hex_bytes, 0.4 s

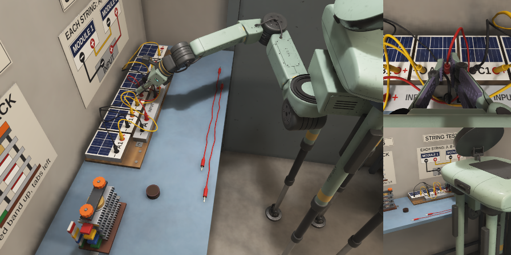R -206 732 886, -70 70 12, 17 0 98, 11. Camera 806, 0 74 68, 100 1 0

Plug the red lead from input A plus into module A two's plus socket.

7C680183F800800800FC2
